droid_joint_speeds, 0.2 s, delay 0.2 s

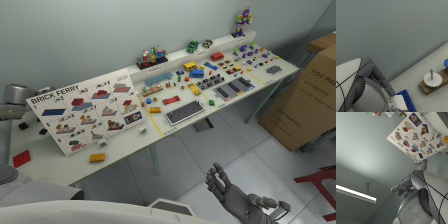R joints -43 20 -23 127 -39 62 -129, 228 -133 334, 13 28 95, 43 85 -31, 104, tips 9 -10 133, 25 112 135, 7 113 135, -11 113 131. L joints 32 84 -84 68 5 5 124, 557 713 62, 12 -19 -97, -87 -50 -1, 15, tips 15 -27 134, 16 -68 135, 7 -48 68, -11 -47 60. Torso joints 809. Base. Camera 125 17 700, 59 11 -80, 19 -98 0

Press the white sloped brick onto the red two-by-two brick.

[0.00, 0.00, 0.00, 0.00, 0.00, 0.00, 0.00, 0.00, 0.000, 0.000, 0.000, 0.000, 0.000, 0.000, 0.000, 0.000, 0.000, 0.000, 0.000, 0.000, -0.07, -0.04, 0.07, -0.03, 0.00, 0.00, -0.04, 1.00, 0.000, 0.000, 0.000, 0.000, 0.000, 0.000, 0.000, 0.000, 0.000, 0.000, 0.000, 0.000, 0.000, 0.000, 0.000, 0.00]
